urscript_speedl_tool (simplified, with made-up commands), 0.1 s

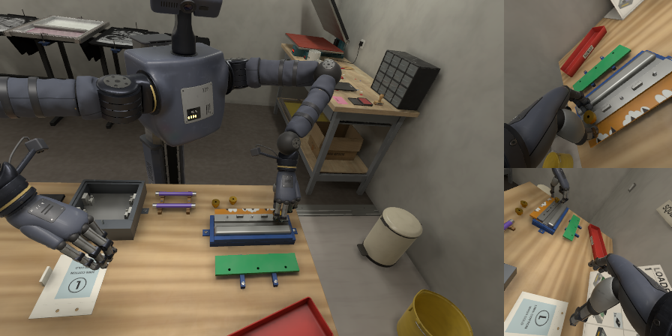R -277 473 296, 0 100 0, 100 0 -8, 96, tips 15 -12 123, 21 106 124, 4 106 125, -13 107 122, -28 104 102. L 161 602 556, 1 100 1, -7 -1 100, 34, tips 15 -22 125, 23 -71 125, 6 -72 125, -10 -40 66, -21 -40 59. Base. Camera 670, 8 61 78, 99 -13 0

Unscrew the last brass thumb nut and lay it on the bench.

right: speedl(in_tool([0.000, 0.000, 0.000, 0.00, 0.00, 0.00]), a=5)
right: rq_move(0)
right: set_thumb([0.000, 0.000, 0.000])
right: set_index([0.000, 0.000, 0.000])
right: set_middle([0.000, 0.000, 0.000])
right: set_ring([0.000, 0.000, 0.000])
right: set_little([0.000, 0.000, 0.000])
left: speedl(in_tool([0.000, 0.000, 0.000, 0.08, 0.03, 0.75]), a=5)
left: rq_move(166)
left: set_thumb([0.000, 0.000, 0.000])
left: set_index([0.000, 0.000, 0.000])
left: set_middle([0.000, 0.000, 0.000])
left: set_ring([0.000, 0.000, 0.000])
left: set_little([-0.004, 0.010, 0.009])
set_base([0.000, 0.000, 0.00])
